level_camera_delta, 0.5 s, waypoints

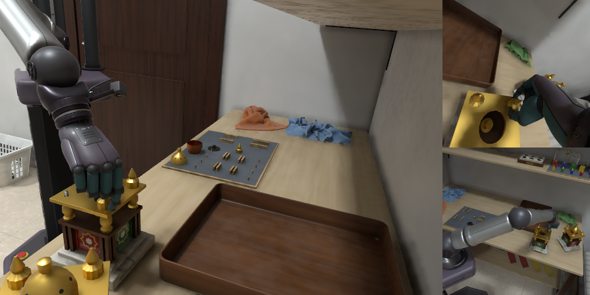R -180 303 481, 0 100 0, 74 0 -68, 16, tips 14 25 124, 17 67 126, 6 44 66, -10 41 59, -22 41 53. Camera 472, 3 37 93, 100 -8 0

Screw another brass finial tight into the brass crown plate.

R500500500500500500484t490514499i510486498m500500502r500500502l501500502
